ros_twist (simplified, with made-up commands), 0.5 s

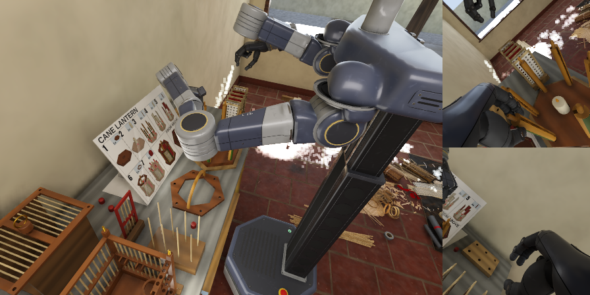R 409 -362 336, 36 7 -93, 91 19 36, 30, tips 15 24 124, 24 70 125, 6 69 125, -10 40 66, -21 39 60. L 515 -49 218, -3 -5 -100, 15 99 -5, 13, tips 14 -33 124, 23 -62 125, 6 -58 125, -10 -43 56, -22 -42 51. Base. Camera 209 693 735, 18 -74 -65, -95 -31 9

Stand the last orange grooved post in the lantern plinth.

right_twist: {linear: {x: 0.000, y: 0.000, z: 0.000}, angular: {x: 0.00, y: 0.00, z: 0.00}}
right_gripper: {position: 0.030}
right_thumb: {thumb_x: 0.000, thumb_y: 0.000, thumb_z: 0.000}
right_index: {index_x: 0.000, index_y: 0.000, index_z: 0.000}
right_middle: {middle_x: 0.000, middle_y: 0.000, middle_z: 0.000}
right_ring: {ring_x: 0.000, ring_y: 0.000, ring_z: 0.000}
right_little: {little_x: 0.000, little_y: 0.000, little_z: 0.000}
left_twist: {linear: {x: -0.001, y: -0.001, z: -0.024}, angular: {x: 0.00, y: 0.00, z: -0.02}}
left_gripper: {position: 0.000}
left_thumb: {thumb_x: 0.000, thumb_y: 0.000, thumb_z: 0.000}
left_index: {index_x: 0.000, index_y: 0.000, index_z: 0.000}
left_middle: {middle_x: 0.000, middle_y: 0.000, middle_z: 0.000}
left_ring: {ring_x: 0.000, ring_y: 0.000, ring_z: 0.000}
left_little: {little_x: 0.000, little_y: 0.000, little_z: 0.000}
cmd_vel: {linear: {x: 0.000, y: 0.000}, angular: {z: 0.000}}
